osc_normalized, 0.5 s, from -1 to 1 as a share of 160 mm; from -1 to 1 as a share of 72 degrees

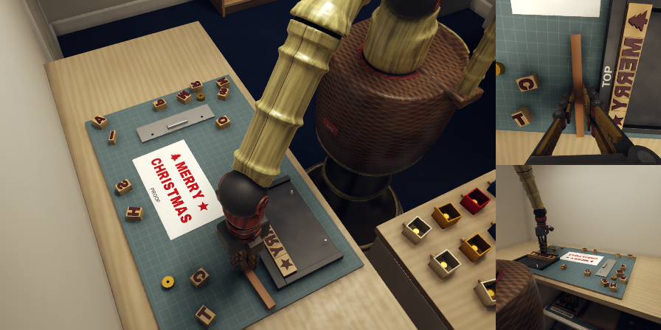R 638 244 38, 0 0 -100, -100 -4 0, 17. Base. Camera 821 562 887, -31 -51 -80, -86 52 0

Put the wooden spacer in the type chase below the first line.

[-0.073, -0.015, 0.208, -0.006, 0.003, -0.007, 0.82, 0.000, 0.000, 0.000]
